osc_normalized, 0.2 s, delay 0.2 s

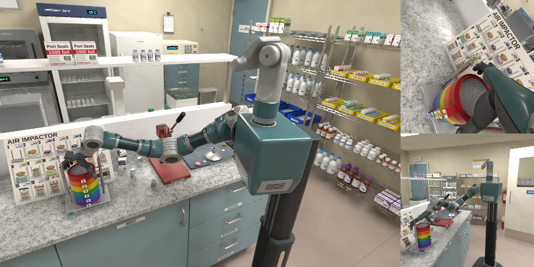R 712 -252 168, -3 0 -100, 84 -54 -2, 96, tips 13 -34 108, 23 129 108, 4 129 108, -13 130 105, -30 123 86. Base. Camera 370 620 789, -17 -88 -45, -99 16 5

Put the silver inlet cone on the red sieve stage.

[0.026, -0.013, 0.102, 0.000, 0.000, 0.000, -1.00, 0.000, 0.021, 0.009, 0.001, -0.037, 0.026, 0.000, -0.039, 0.029, -0.002, -0.038, 0.022, -0.001, -0.056, 0.045, 0.000, 0.000, 0.000]
